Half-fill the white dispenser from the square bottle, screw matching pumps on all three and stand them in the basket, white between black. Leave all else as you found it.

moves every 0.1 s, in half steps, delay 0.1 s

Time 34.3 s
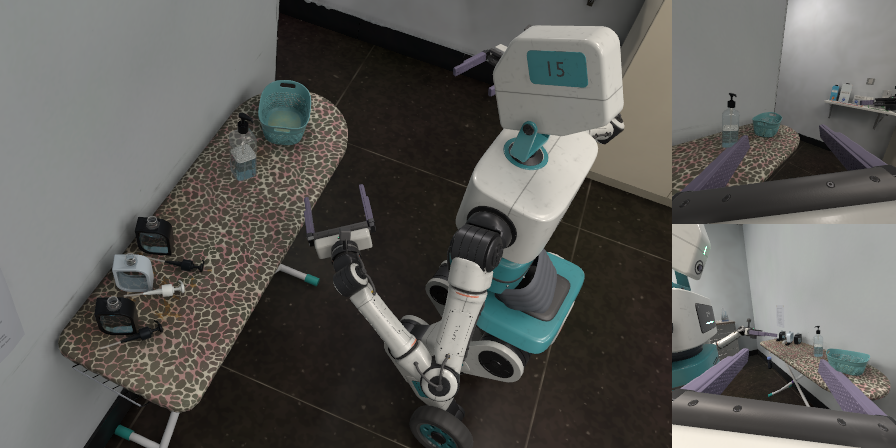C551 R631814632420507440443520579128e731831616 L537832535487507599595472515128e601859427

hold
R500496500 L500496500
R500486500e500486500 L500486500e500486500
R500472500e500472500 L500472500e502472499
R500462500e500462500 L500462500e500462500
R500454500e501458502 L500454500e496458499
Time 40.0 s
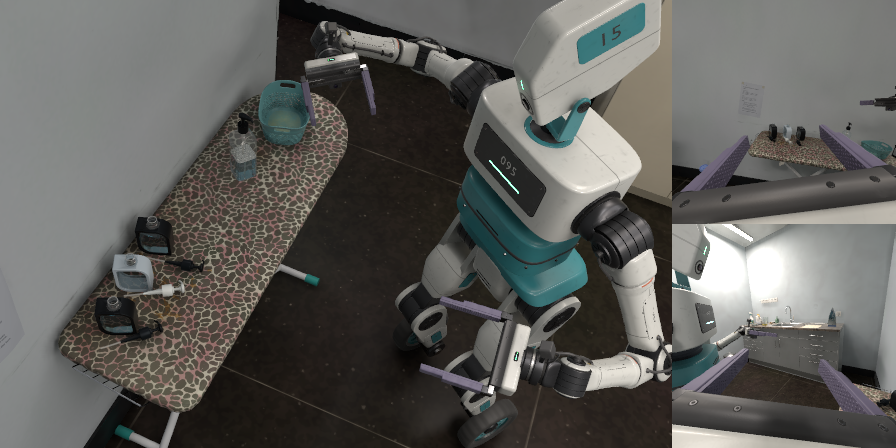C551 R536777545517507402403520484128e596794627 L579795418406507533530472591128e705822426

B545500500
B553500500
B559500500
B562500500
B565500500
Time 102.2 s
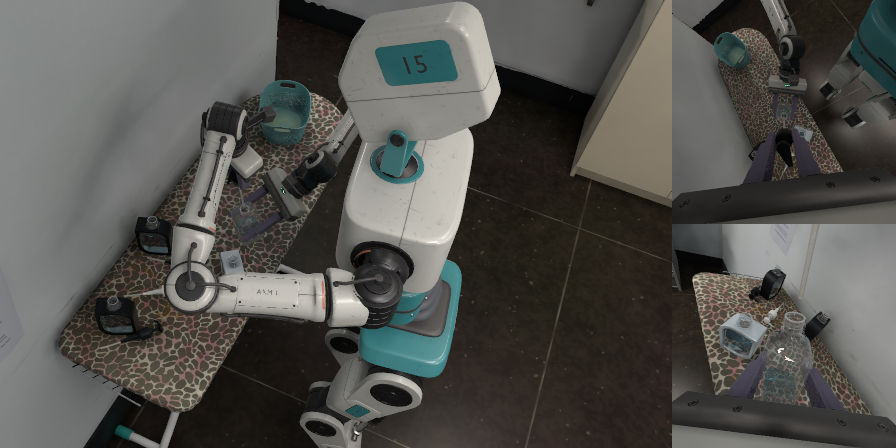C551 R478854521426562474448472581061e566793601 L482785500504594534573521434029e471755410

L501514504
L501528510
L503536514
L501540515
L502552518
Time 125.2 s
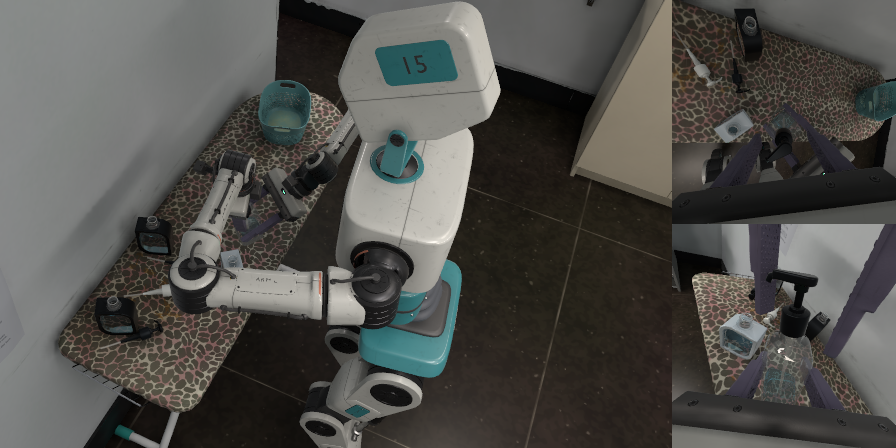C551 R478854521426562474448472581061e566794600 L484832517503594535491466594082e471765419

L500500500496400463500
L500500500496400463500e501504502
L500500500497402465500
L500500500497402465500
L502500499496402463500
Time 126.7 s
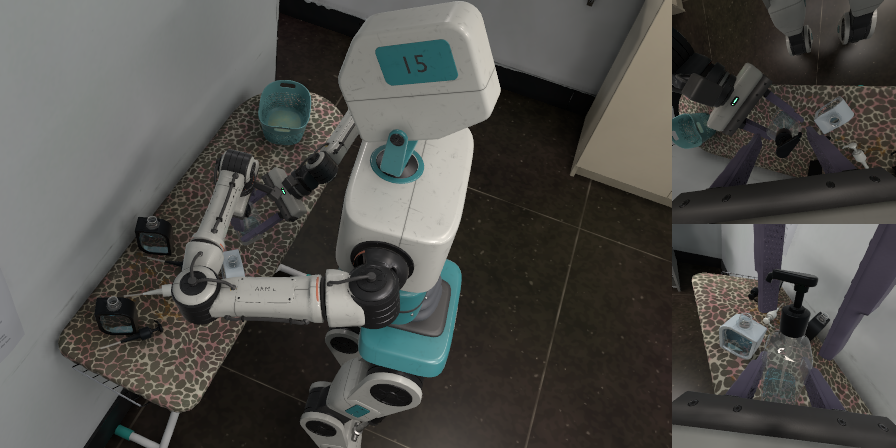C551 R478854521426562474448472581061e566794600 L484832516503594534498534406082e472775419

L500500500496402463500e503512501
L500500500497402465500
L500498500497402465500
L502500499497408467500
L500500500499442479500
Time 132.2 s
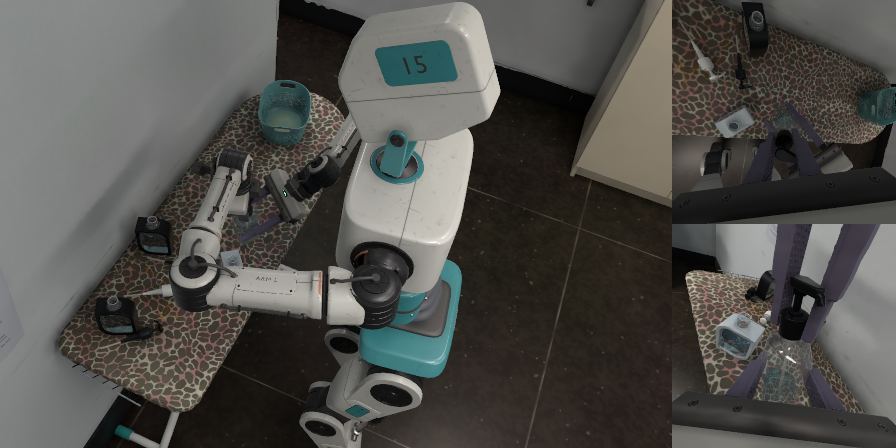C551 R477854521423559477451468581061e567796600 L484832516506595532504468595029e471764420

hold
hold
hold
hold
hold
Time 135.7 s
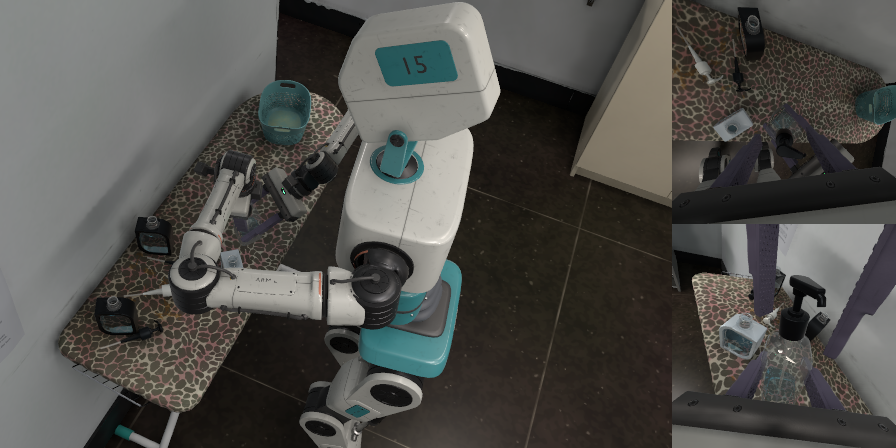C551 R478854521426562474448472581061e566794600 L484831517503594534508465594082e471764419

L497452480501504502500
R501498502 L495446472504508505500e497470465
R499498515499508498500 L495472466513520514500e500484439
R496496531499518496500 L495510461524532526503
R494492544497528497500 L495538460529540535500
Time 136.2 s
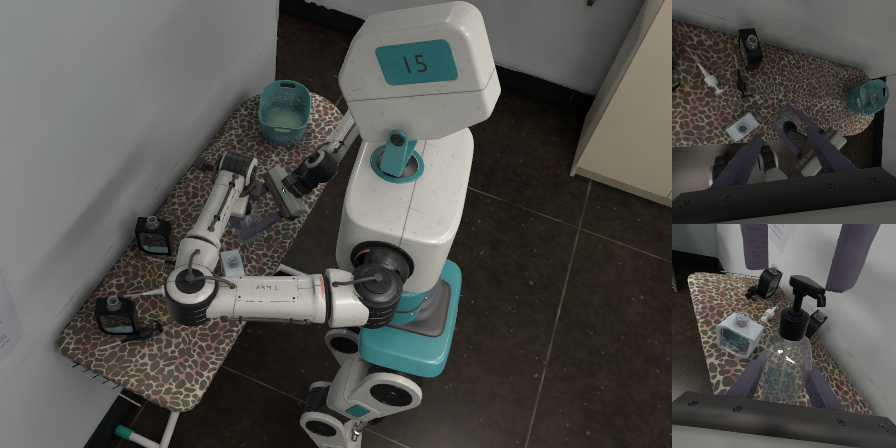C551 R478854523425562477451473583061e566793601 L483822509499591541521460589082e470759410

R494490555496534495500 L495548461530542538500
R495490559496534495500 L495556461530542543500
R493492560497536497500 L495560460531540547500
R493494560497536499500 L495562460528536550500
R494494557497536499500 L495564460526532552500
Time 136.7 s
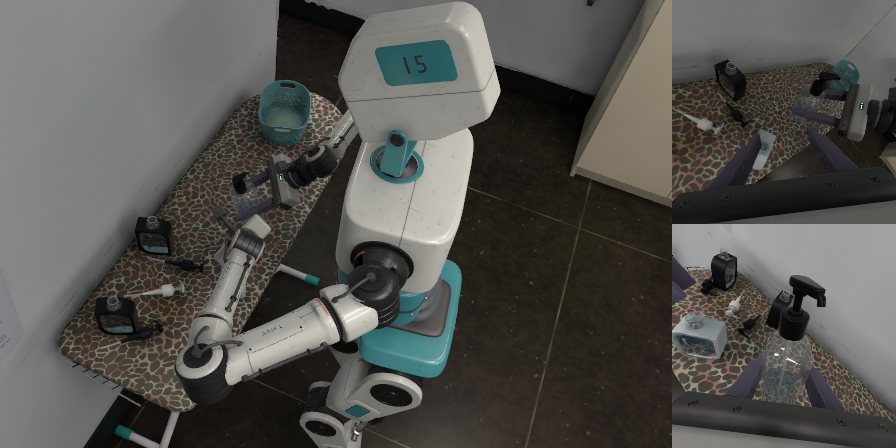C551 R476852538424565499480478595061e568793601 L481837498487572568569457558085e479772382

R494494557498536501500 L495564461525530553500
R496496556499534503500 L495564461523526554500
R496496556497534503500 L495558466519520549500
R496496556497534503500 L498552471514516542500
R495496559498534505500 L499540477510510530500
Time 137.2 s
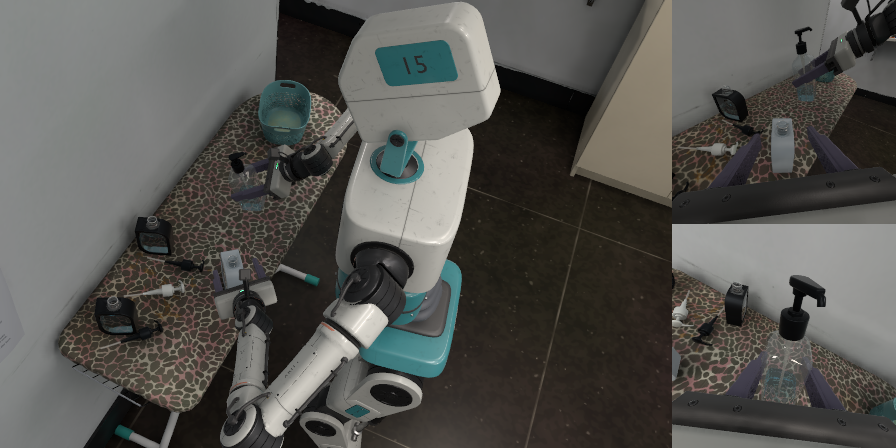C551 R474851556427564524516481597061e567796600 L480855487477546586595492530085e504794361

R495498559498536507500 L500528483507506521500
R496498556498536507500 L501516491
R497500558498534507500
R497500558499534511500 L499500503500500500500
R498502556501534510500
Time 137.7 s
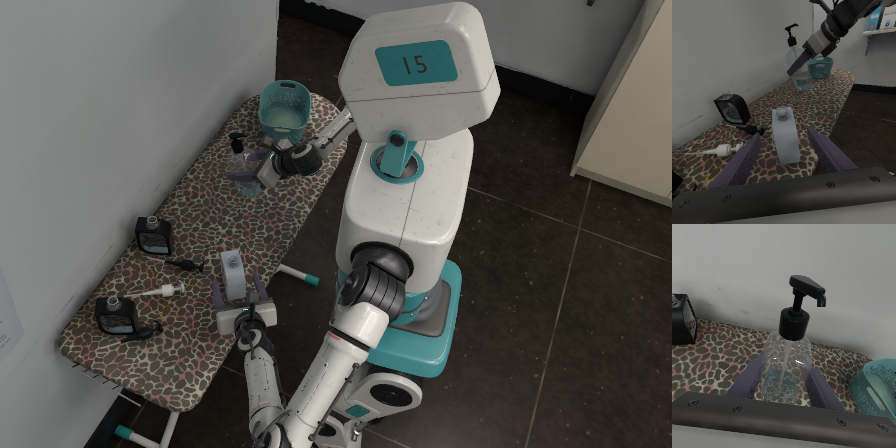C551 R473851572434560546548486586061e566800597 L480859485475541588596500527085e513800359

R498502556501534510500 L500500500
R497502558500532513500
R499502558501532515500
R498504556501532515500
R498504556503532516500
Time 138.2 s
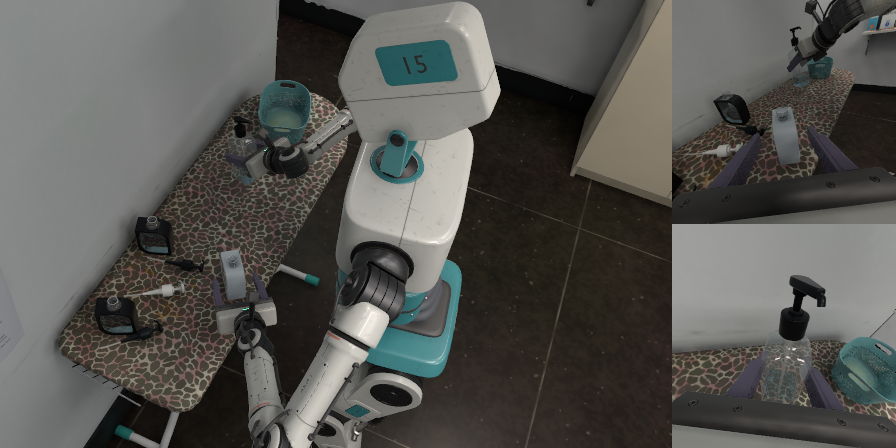C551 R472852588446552566574494566061e564804594 L480859485475541588596500527085e512800359

R499506553503530516500
R500514536501520510500
R500522517501510504500
R500526506501504502500
R500528500498502501540
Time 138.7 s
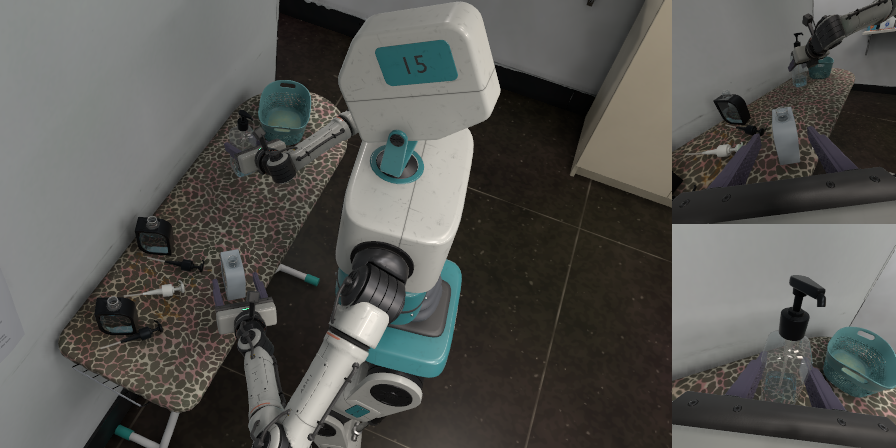C551 R472857597453546575585499553061e562808590 L480859485475541588596500527085e512800359

R500518500500500500540
R500504500500500500540
R502502499500500500537
hold
hold
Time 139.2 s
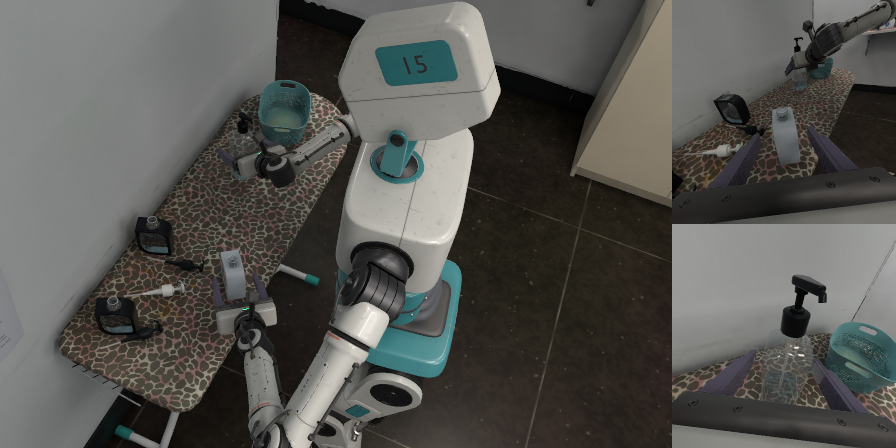C551 R472859597453546575585500553101e562809589 L480859485475541588596500527085e512800359

hold
hold
hold
hold
hold
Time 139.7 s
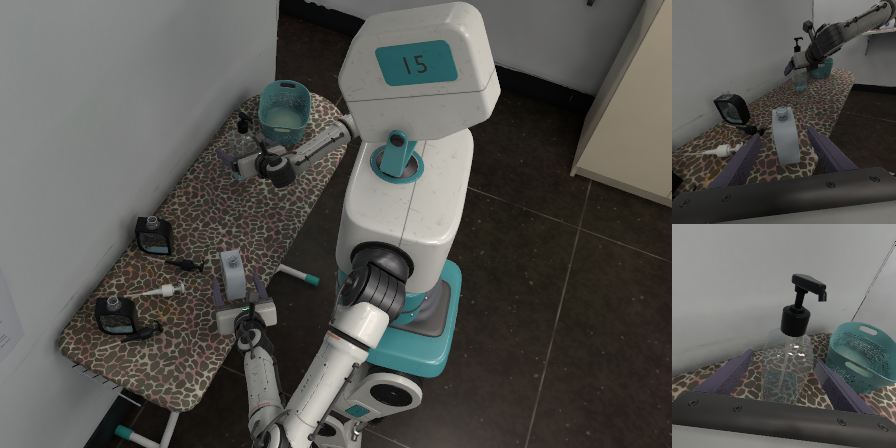C551 R472859597453546575585500553111e562809589 L480859485475541588596500527085e512800359

hold
R499498498
R505492490
R514486478
R523480462
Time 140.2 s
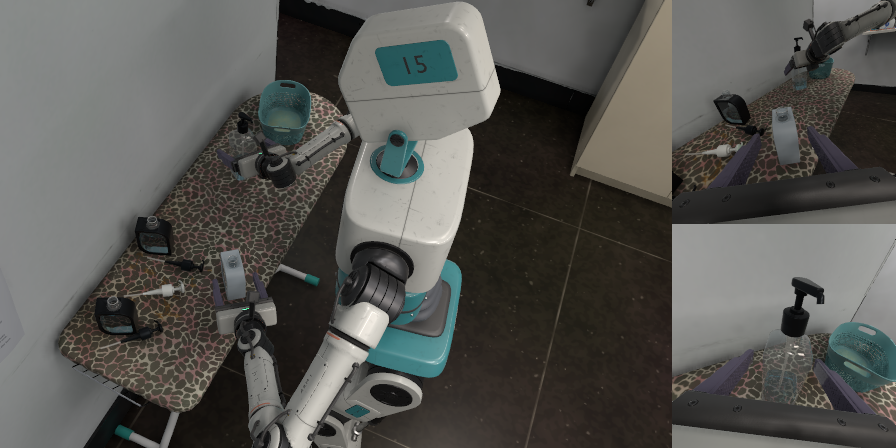C551 R473857595453546575585500553111e562809589 L480859485475541588596500527085e513800359

R529474454
R531472449
R529472450
R524476460
R516482473
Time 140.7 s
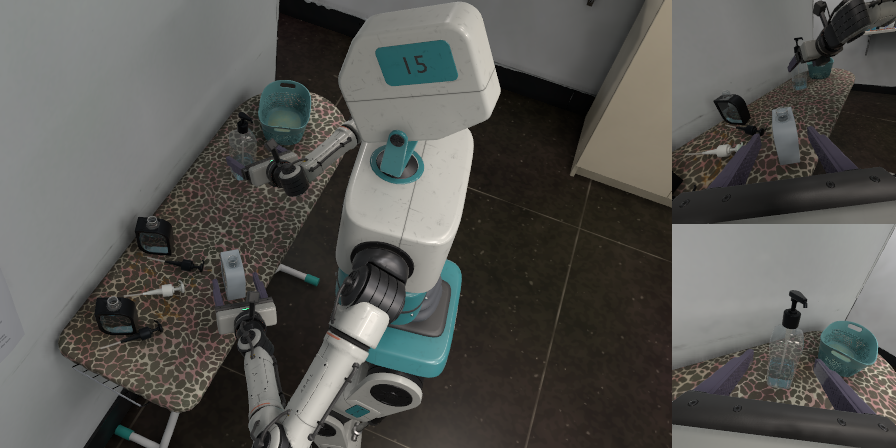C551 R481851583453547575585500553111e562811588 L480859485475541588596500527085e513800359

R508492487
R502498495
hold
hold
hold
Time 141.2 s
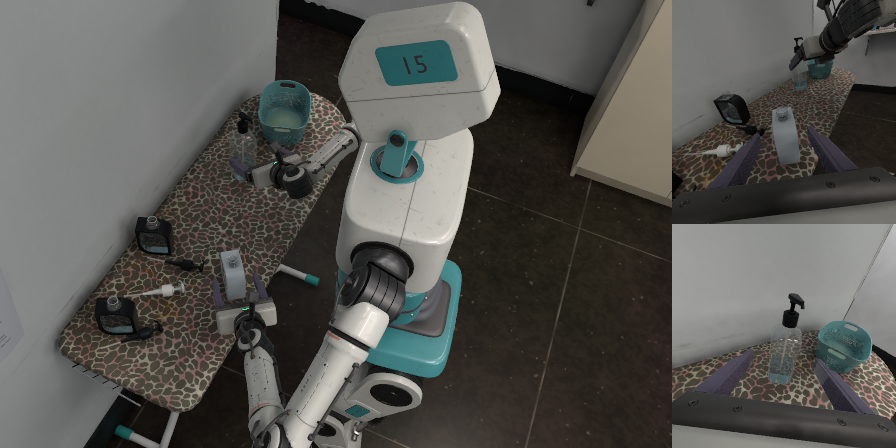C551 R482849580453546575585500553111e562812587 L480859485475541588596500527085e512800359

hold
hold
hold
hold
hold
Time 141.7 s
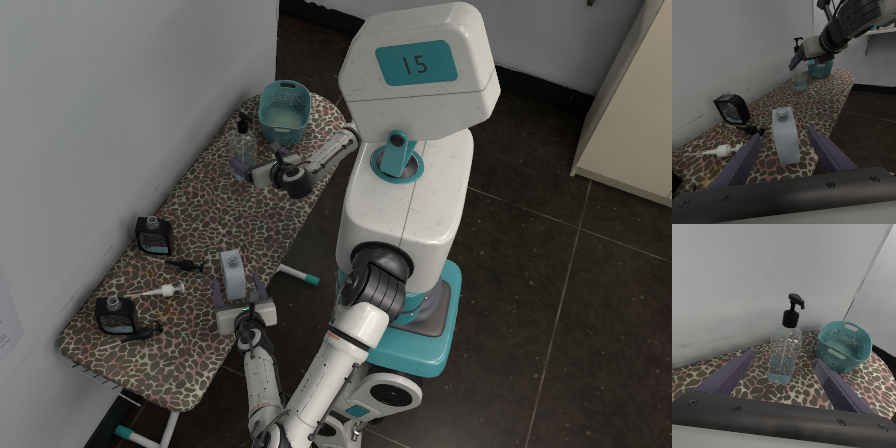C551 R482849580453546575585500553111e562812587 L480859485475541588596500527085e512800359

hold
hold
hold
hold
hold
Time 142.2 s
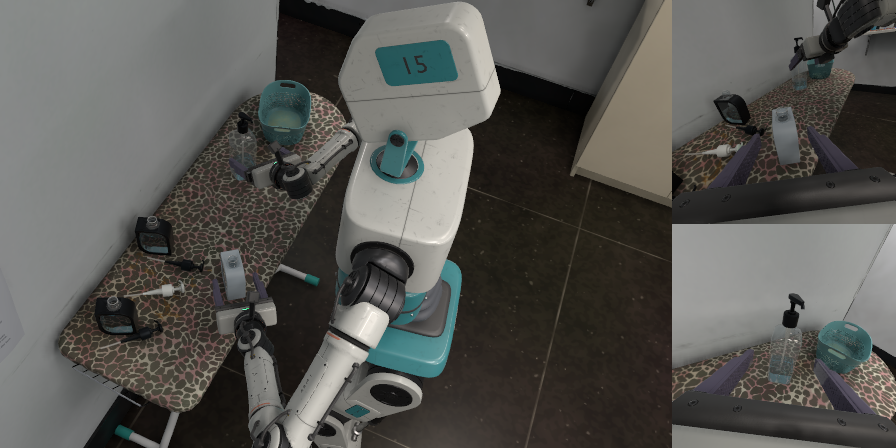C551 R482849580453546575585500553111e562812587 L480859485475541588596500527085e512800359

hold
hold
hold
hold
hold
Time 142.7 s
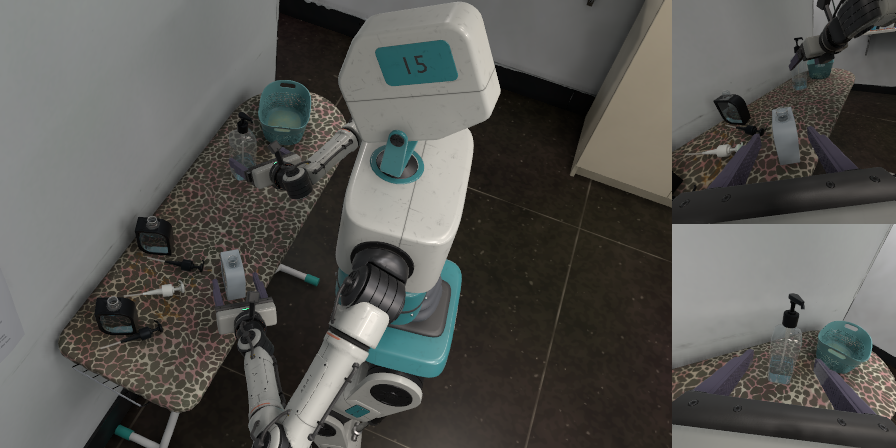C551 R482849580453546575585500553111e562812587 L480859485475541588596500527085e512800359

hold
hold
hold
hold
hold
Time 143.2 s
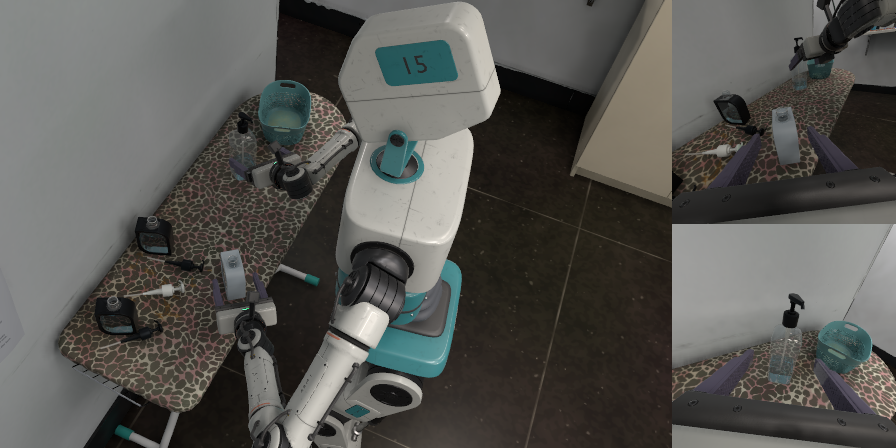C551 R482849580453546575585500553111e562812587 L480859485475541588596500527085e512800359

hold
hold
hold
hold
hold
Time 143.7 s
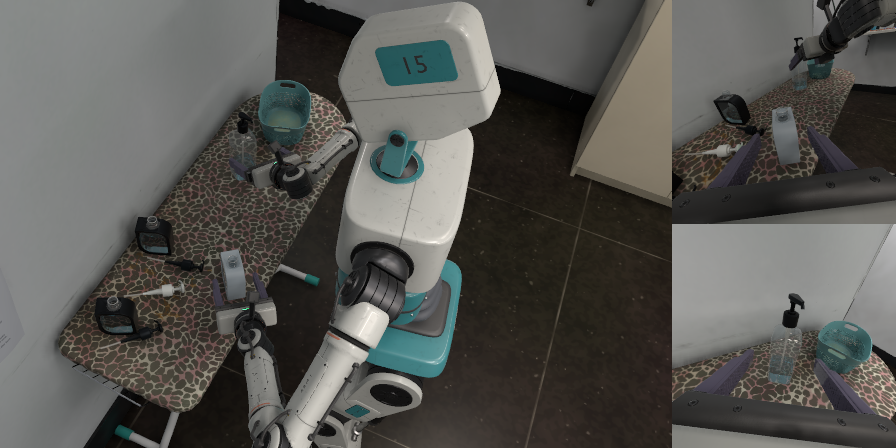C551 R482849580453546575585500553111e562812587 L480859485475541588596500527085e512800359

hold
L496508514
L493516528
L490522537500498500500
L488526544
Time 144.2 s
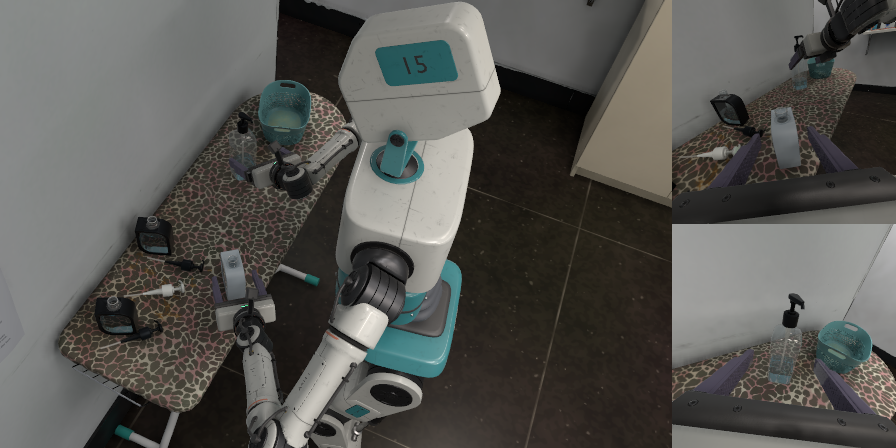C551 R482849580453546575585500553111e562812587 L479862490475541588596500527085e510804364

L488528546
L488526544500498500500
L490522537
L493516530500498500493
L497508516
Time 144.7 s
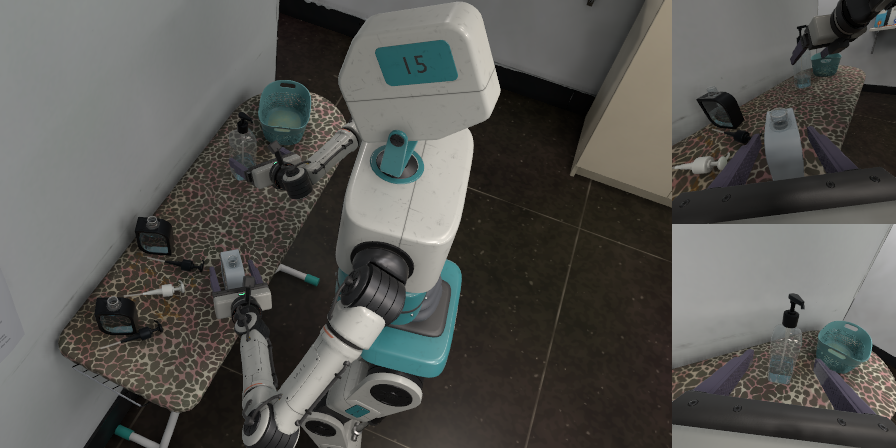C551 R482849580453546575585500553111e562812587 L476869502474540588596500529085e507812375

hold
hold
L500500500500500500493
hold
L500500500500500500493
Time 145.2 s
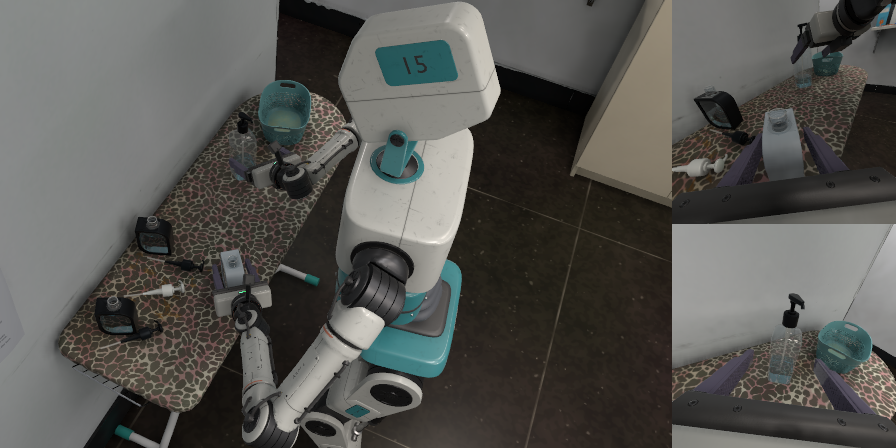C551 R482849580453546575585500553111e562812587 L476869502474541588596500529071e507812375

hold
L500500500500500500493
hold
L500500500500500500493
hold
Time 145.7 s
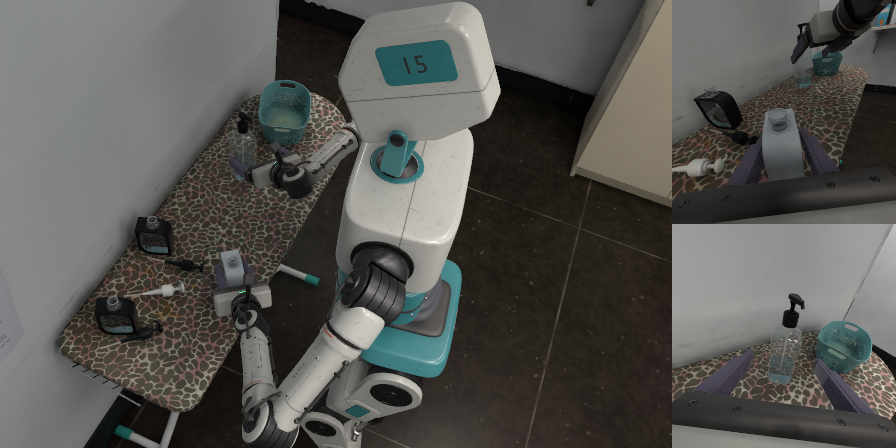C551 R482849580453546575585500553111e562812587 L476869502474541588596500529050e507812375

L500500500500500500493
hold
L500500500500500500493
hold
R499500498500498500500 L500496500
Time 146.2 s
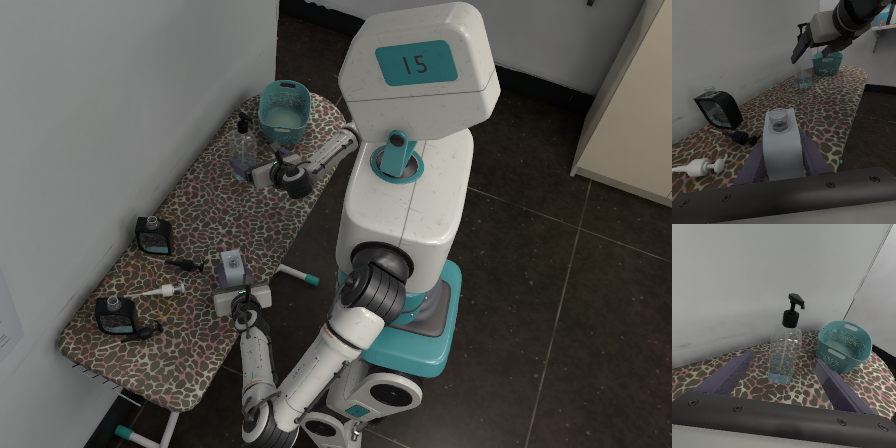C551 R482849580453546575585500553111e562812587 L476869502474541588596500529045e507812375

R492502482497492497500 L500480500500500500504
R485502463496486495494 L497460497
R474502437496476493500 L488448485498496501500
R463502416495468491493 L477442470498490501500
R457506399492462490500 L456454445500482500500
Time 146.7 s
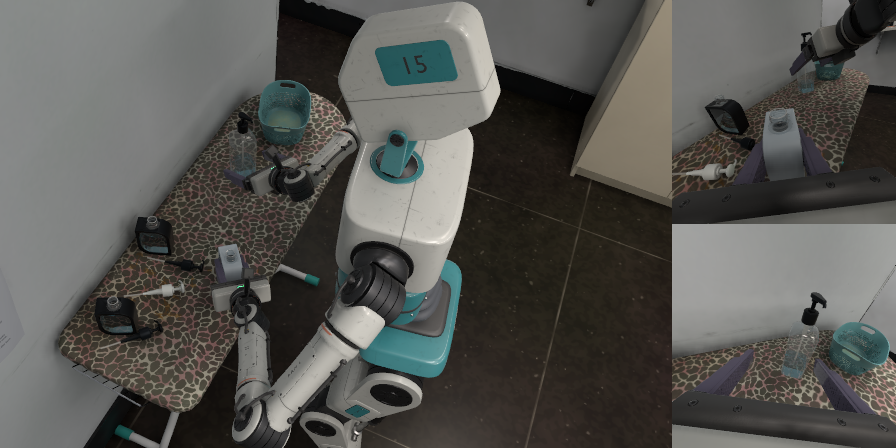C551 R478849569445551567576498564104e560813585 L474860500471541586595500532045e503807373

R453508389492456490493 L438472424499476498500
R455510387492454490500 L432484413499472498500
R455512387493454492493 L430488412500470500500
R455514387494454496500 L430492412501470502500
R455514387495454498493 L429498410498470501500
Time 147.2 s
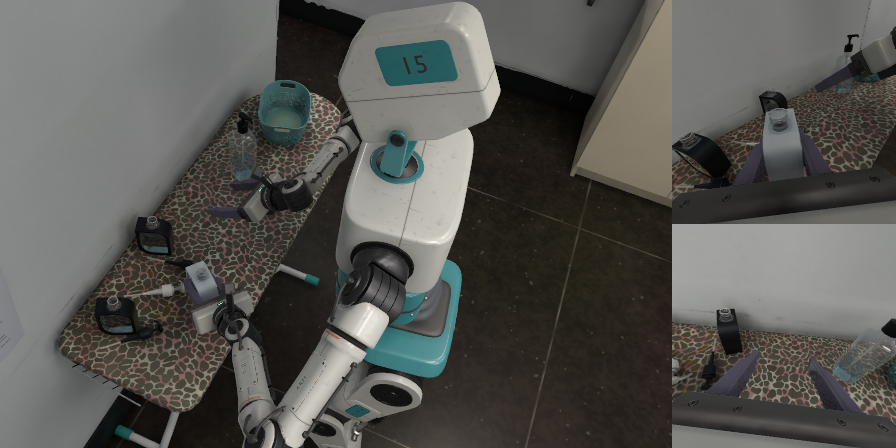C551 R464852535427560533539497592090e550815578 L455853475449542575583500556045e511797358

R457518386495454498500 L429502410500470500500
R457520386496454499493 L430504412501470502500
R459522387496454501500 L435508415501470502500
R460524391497454503493 L439512422501472502500
R464524400498458505500 L454510440501480502500
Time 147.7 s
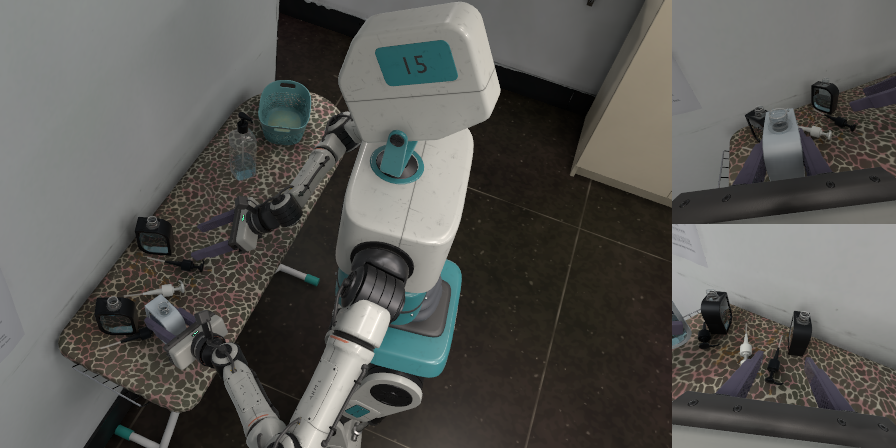C551 R453857506420560501501499600069e542815573 L438855453432542560566500575045e517795354

R470522413498464505493 L469506460501488502500
R478516436497474503500 L487502479501492502500
R486510458499484503500
R493506479499490503500 L501500502500500500500
hold
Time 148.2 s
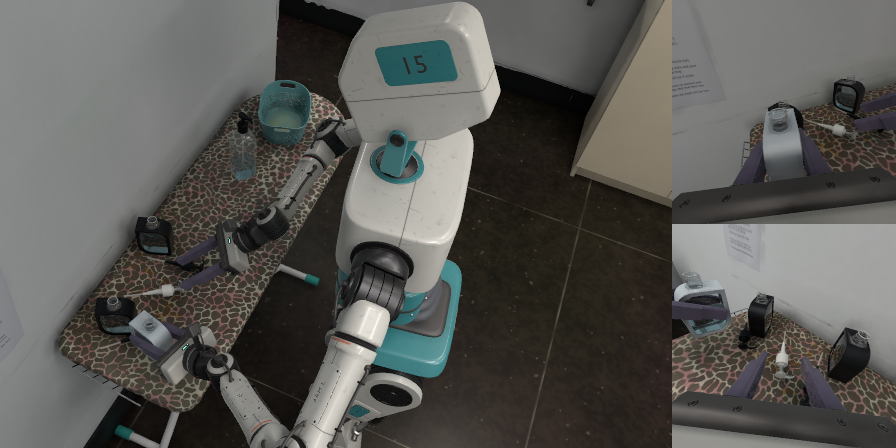C551 R447862487421557479475500597062e536814567 L432856446426540554559500581045e520797353

hold
hold
hold
hold
hold
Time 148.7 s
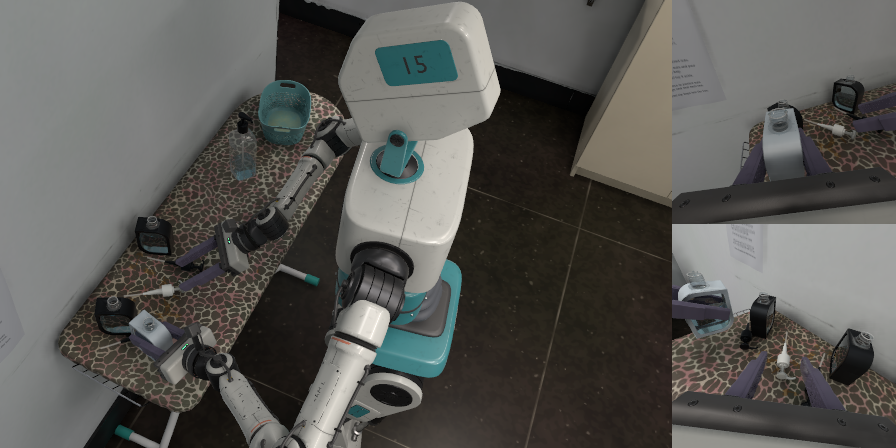C551 R447862488421557479474500597062e536814568 L432856446426541554559500581045e520797353

hold
hold
hold
hold
hold
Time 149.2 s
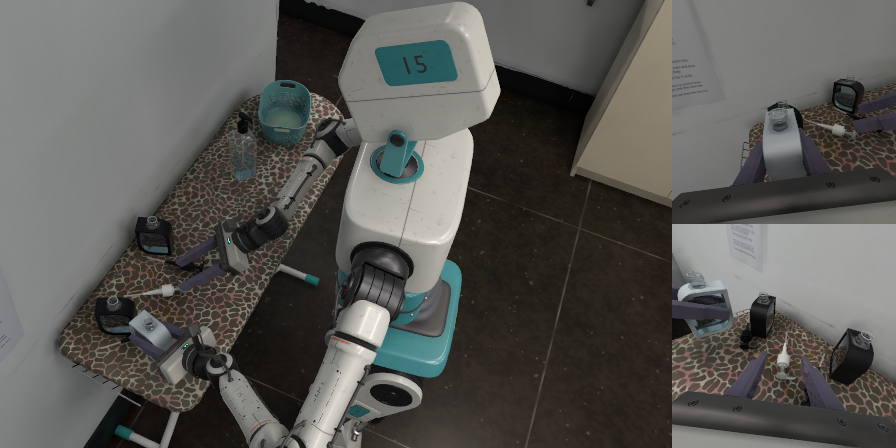C551 R447862488421557479475500597062e536814568 L432856446426541554559500581045e520797353

hold
hold
hold
hold
hold
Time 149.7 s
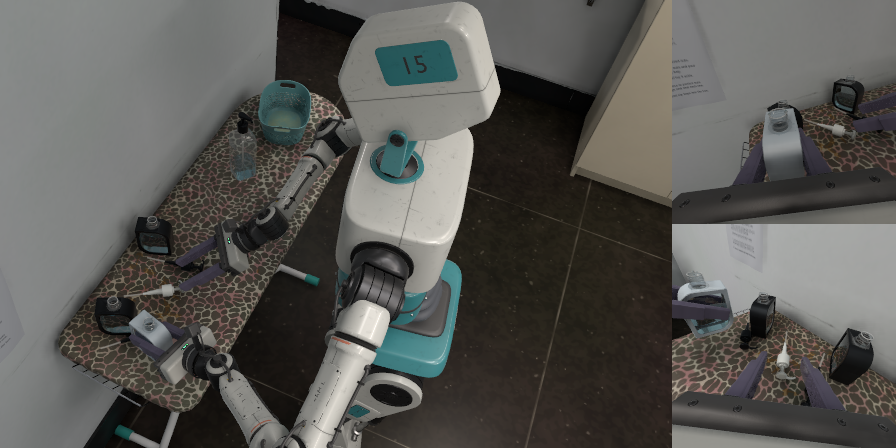C551 R447862488421557479475500597062e536814568 L432856446426541554559500581045e520797353

hold
hold
hold
hold
hold
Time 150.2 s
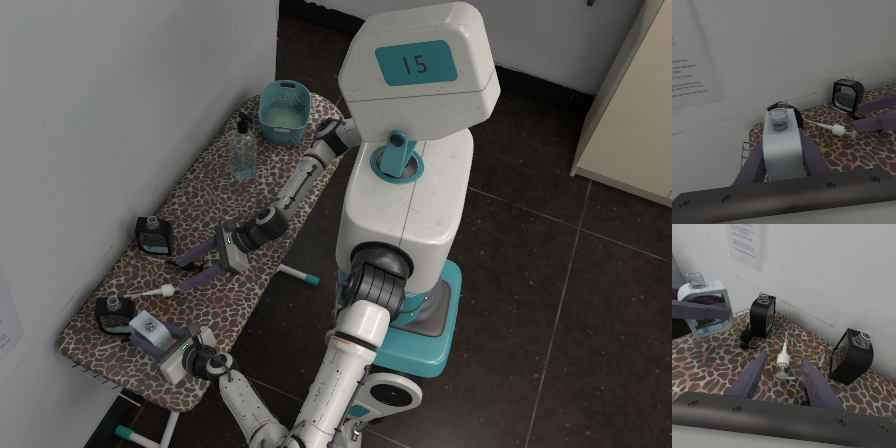C551 R447862488421557479475500597062e536814568 L432856446426541554559500581045e520797353

hold
hold
hold
hold
hold
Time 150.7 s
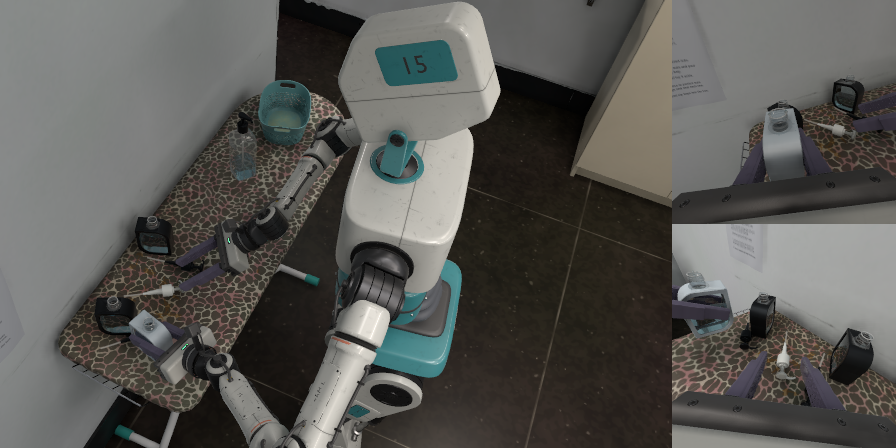C551 R447862488421557479475500597062e536814568 L432856446426541554559500581045e520797353

hold
hold
hold
hold
R491512499 L500498500500500500490
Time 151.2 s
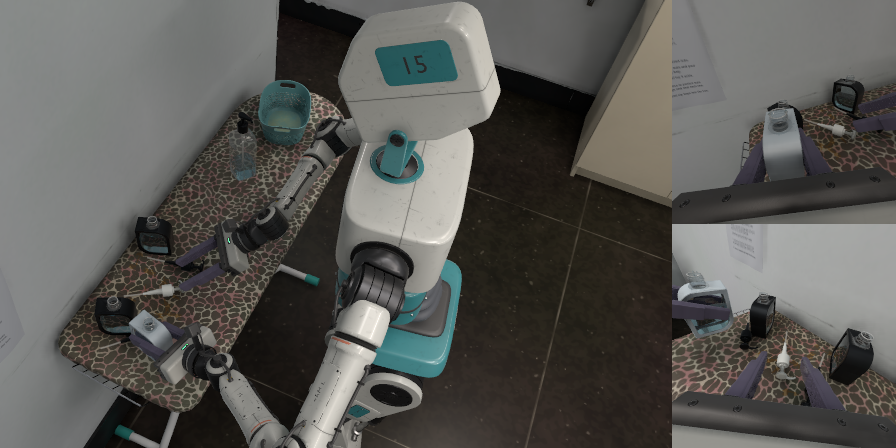C551 R447862488421557479475500597062e536814568 L432856446426541554559500581045e520797353

R480528496
R473540495
R471546495500502500500
R473542495
R473534496
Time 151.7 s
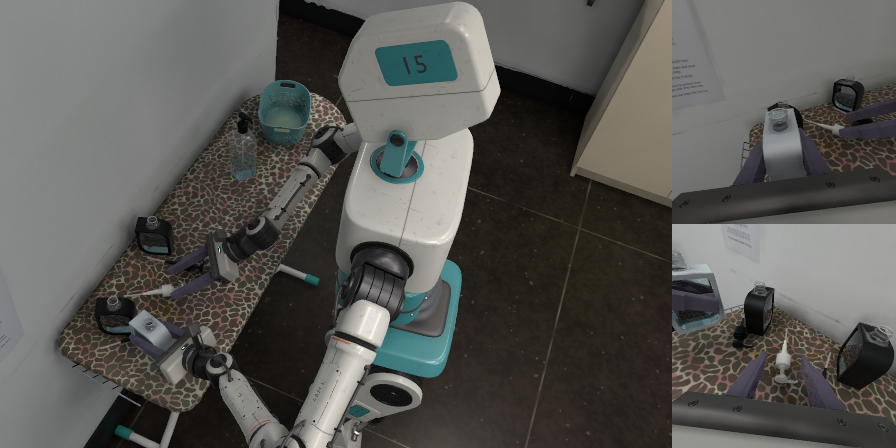C551 R440871487420557480475500597062e534816563 L432856446426541554559500581045e520796353

R477526495
R482518496500500500460
R489508499500500500460
R496502499500500500460
hold
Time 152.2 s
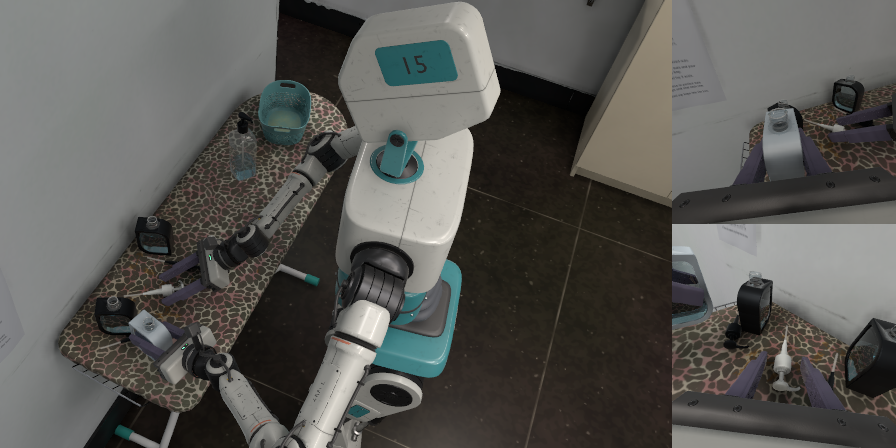C551 R436877486420557480476500597062e532817557 L432856446426541554559500581045e520796353

hold
R500498500500500500460
hold
R501500502
R501498502
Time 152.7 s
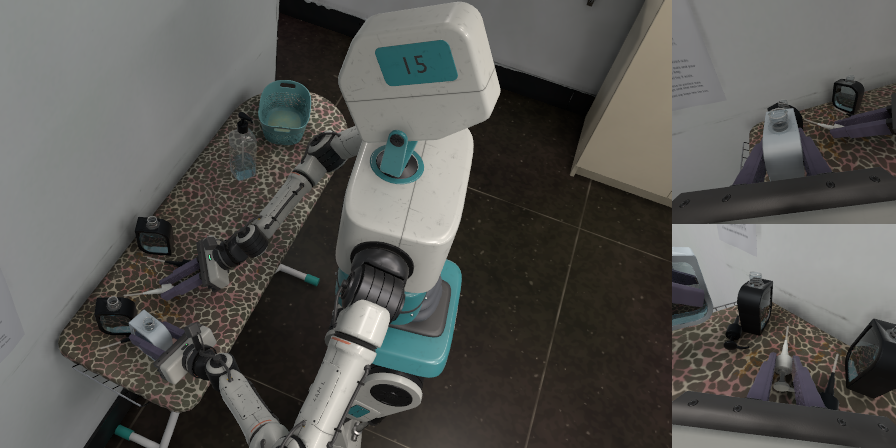C551 R435876485420557480475500597029e532817557 L432856446426541554559500581045e520796353

R502480499
R500458500
R501438502497502499500
R503424503492504496500
R511420507481508494500
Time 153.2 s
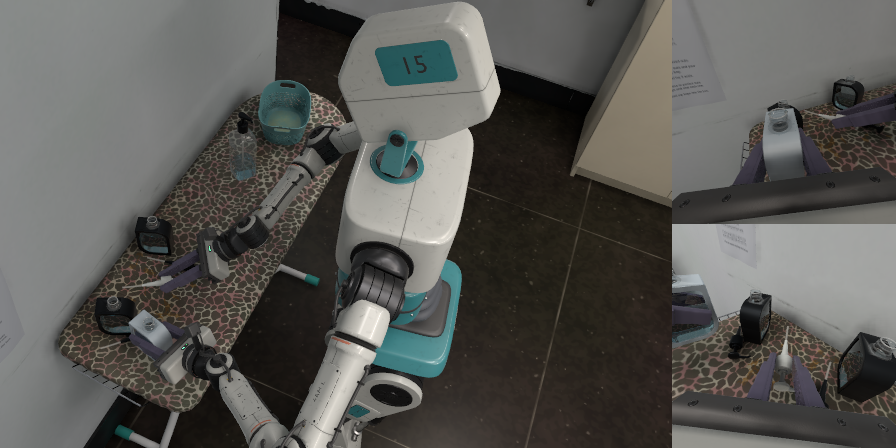C551 R436866486421557480477502597029e531814560 L432856446426540554559500581045e520796353

R521424512469512490500
R525430519459518486500
R528436520454522484500
R530442519452522483500
R531442521454522482500 L503498501
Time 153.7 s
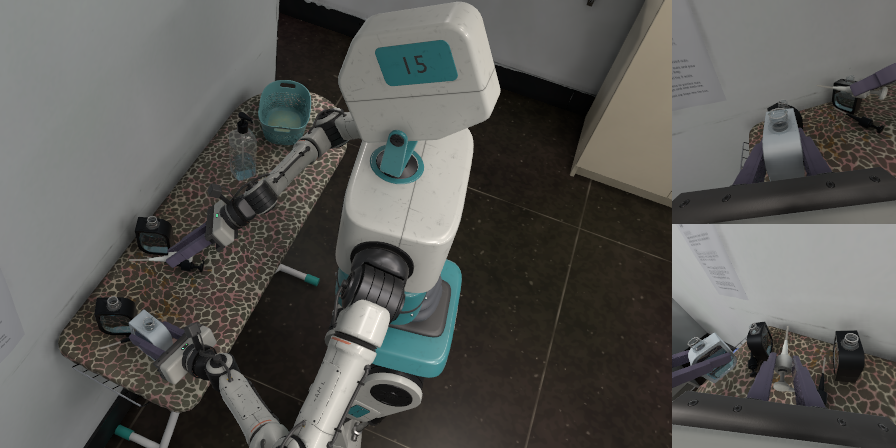C551 R442846490424558471494538592029e534811571 L432856446426540554559500581045e520797353

R531444521453522480500 L509494514496502501500
R531444521452522478500 L517486532492504503500
R531446521454522478500 L528478552491508503500
R531446521456522477500 L535474564489510504500
R530446519455522475500 L538472567489510504500
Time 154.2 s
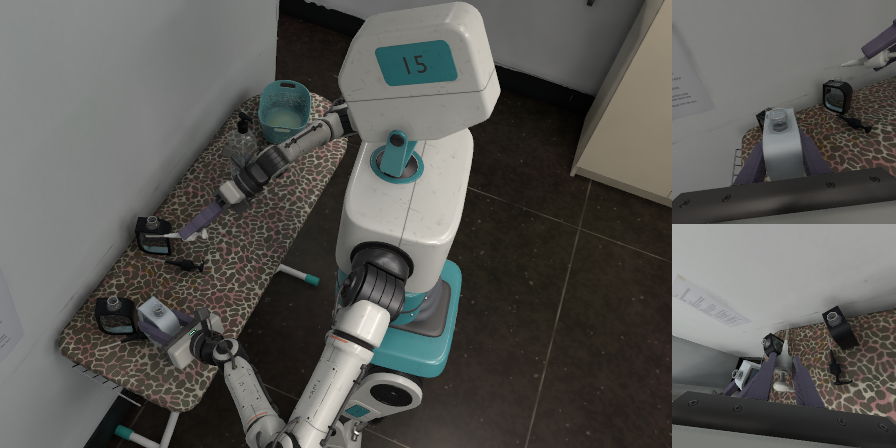C551 R451830496429558461523572565029e543809580 L437853455428542555563506578045e516796354

R532446519455522475500 L539470569489512504500
R531448521457520473500 L539470569487512505500
R531448521459520472500 L539470569487512505500
R531450521458522470500 L539472569489512506500
R531450521458522470500 L539472569489512506500
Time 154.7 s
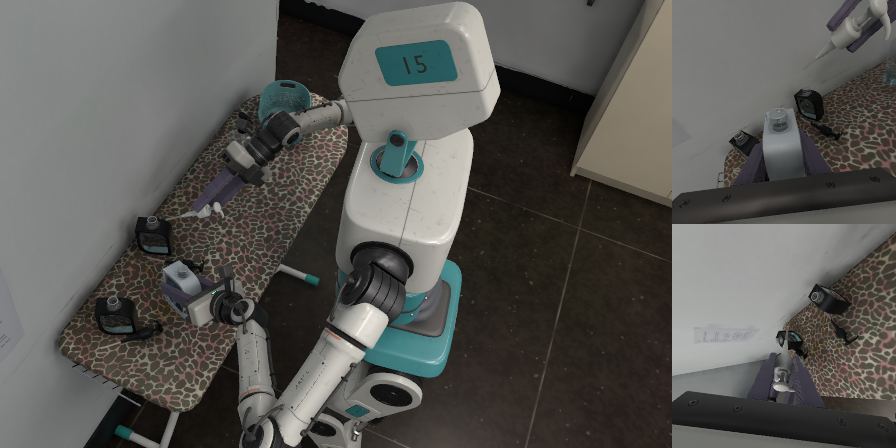C551 R461814503435557450556580519029e551806588 L449844476432546557570519568045e506800364

R531450521460520469500 L539470569487512505500
R532452521461520467500e519492512 L539470569487510505500e470526559
R531452521461520467500 L539470569489510506500
R531452521461520467500 L539470569489512506500
R532454521462520464500 L538472567489512506500
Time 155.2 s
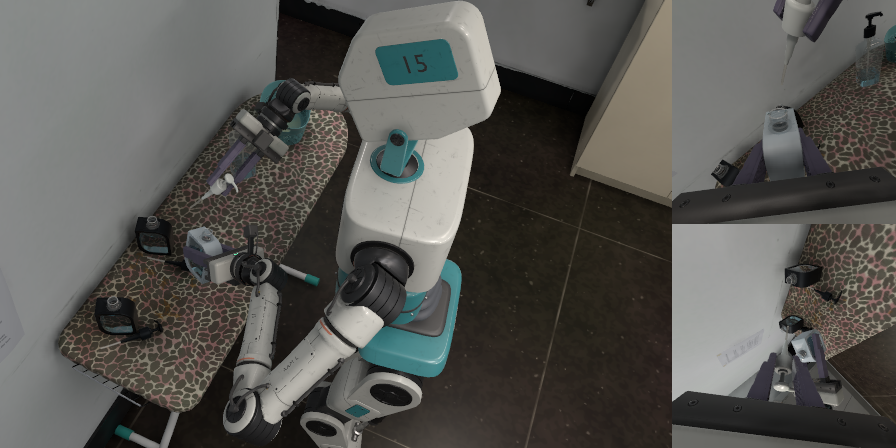C551 R470800509442555440578558477029e556803592 L459836495436550558576531557045e497807381

R532456521462520464500 L537472564489512506500
R531456521464520462500 L528478552492510503500
R531456521465518461500 L519484538494506502500
R528458520469516464500 L510490518
R527466518470516468500 L504496505
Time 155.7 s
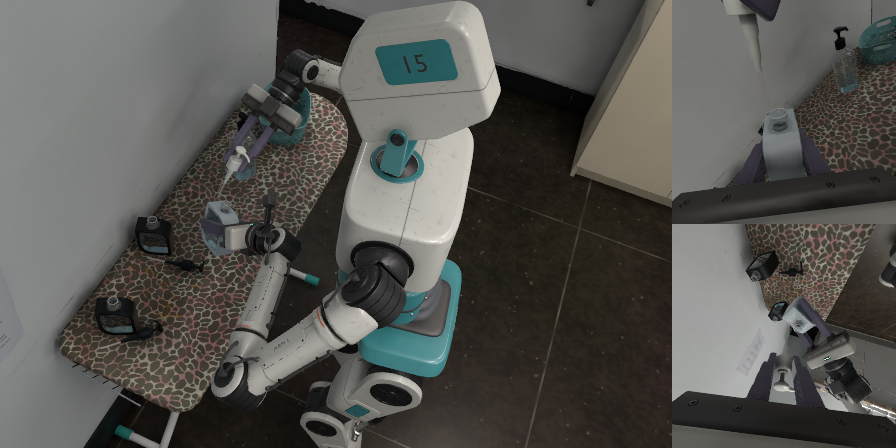C551 R478788515450553431585515449029e560798597 L466831507438552559579537550045e492808395

R518488511480510477500
R508508504492504490500
R501510502497502497500
hold
hold
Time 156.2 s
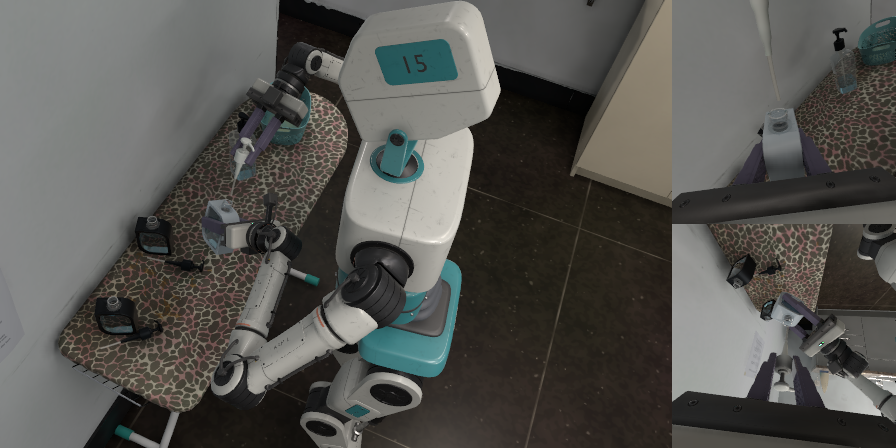C551 R481787517452551429583500444029e564798597 L466831507438552559579537550045e492808395

hold
hold
hold
hold
hold
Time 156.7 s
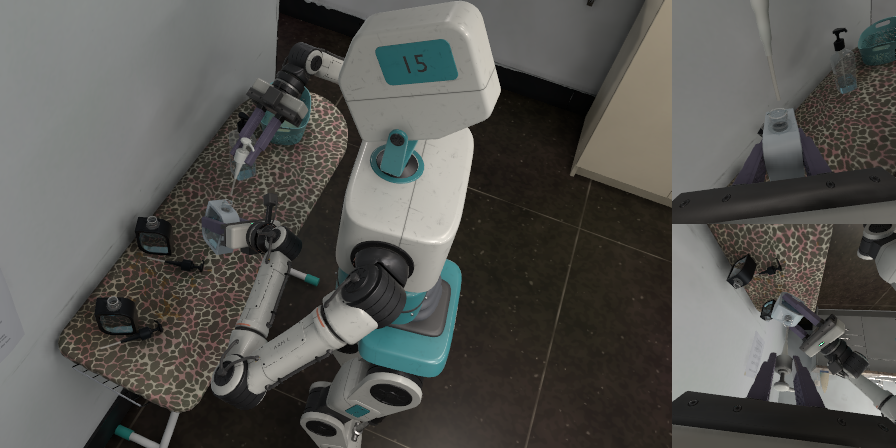C551 R481787517452551429583500444029e564798597 L466831507438552559579537550045e492808395

hold
hold
hold
hold
hold
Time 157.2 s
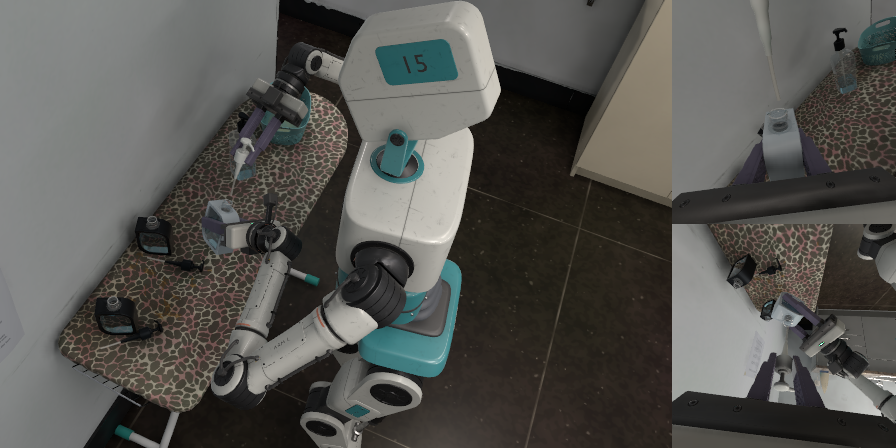C551 R481787517452551429583500444029e564798597 L466831507438552559579537550045e492808395

hold
hold
hold
hold
hold
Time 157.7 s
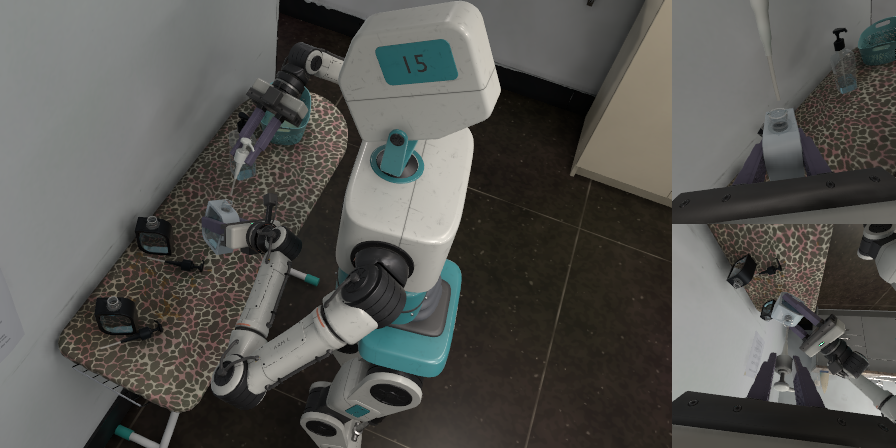C551 R481787517452551429583500444029e564798597 L466831507438552559579537550045e492808395

hold
hold
hold
hold
hold
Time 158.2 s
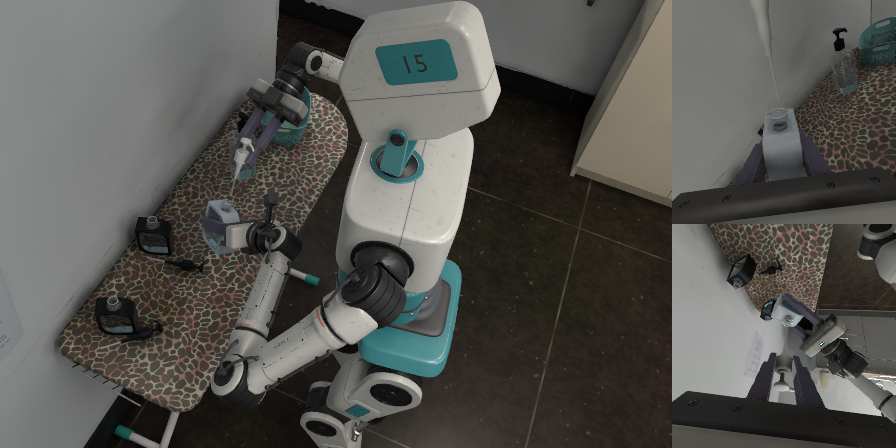C551 R481787517452551429583500444029e564798597 L466831507438552559579537550045e492808395

hold
hold
hold
hold
hold
